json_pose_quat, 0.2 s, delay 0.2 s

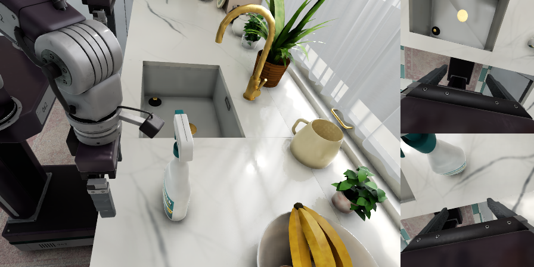R 383 -421 155, 0 0 -100, 0 -100 0, 110. L 343 -37 238, 0 0 -100, 0 -100 0, 110. Camera 461 -674 561, 20 67 -72, 98 -14 15
{"right": {"position": [0.383, -0.421, 0.155], "rotation": [0.001, -1.000, 0.000, 0.001], "gripper": 0.110}, "left": {"position": [0.343, -0.037, 0.238], "rotation": [0.000, -1.000, 0.000, -0.001], "gripper": 0.110}}

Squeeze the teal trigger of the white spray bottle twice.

{"right": {"position": [0.383, -0.421, 0.135], "rotation": [0.000, -1.000, 0.000, 0.000]}, "left": {"position": [0.342, -0.036, 0.237], "rotation": [0.001, -1.000, 0.000, 0.000]}}
